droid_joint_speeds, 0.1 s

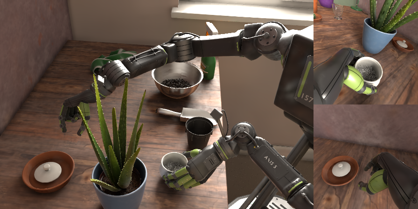R joints 35 64 -31 85 43 -50 78, 597 -494 90, 45 30 -84, 63 -78 6, 20, tips 15 22 124, 15 71 125, 6 43 74, -10 40 66, -21 39 59. L joints 51 -3 -91 98 -7 -82 143, 419 -216 43, 32 -71 -63, -91 -42 0, 80, tips 15 2 124, 20 -91 125, 4 -94 125, -12 -89 122, -27 -91 109. Torso joints 356. Camera 868 247 785, -50 -61 -62, -78 62 2

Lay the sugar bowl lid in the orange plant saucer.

[0.00, 0.00, 0.00, 0.00, 0.00, 0.00, 0.00, 0.80, 0.000, 0.000, 0.000, 0.000, 0.000, 0.000, 0.000, 0.000, 0.000, 0.000, 0.000, 0.000, 0.000, 0.000, 0.000, 0.00, 0.04, 0.01, 0.08, 0.01, -0.04, -0.02, 0.12, 0.000, 0.021, -0.001, 0.001, -0.023, -0.001, -0.001, -0.023, 0.000, -0.002, -0.021, 0.000, -0.001, -0.020, -0.010, 0.000]
